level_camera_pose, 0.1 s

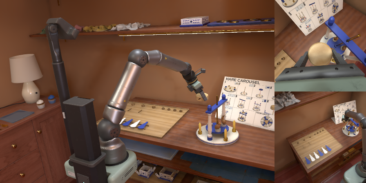R 348 585 1531, 45 89 11, 24 0 -97, 80. Camera 1594, -3 32 95, 100 10 0
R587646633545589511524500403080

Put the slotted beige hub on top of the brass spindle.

R593635629545589510521500402070
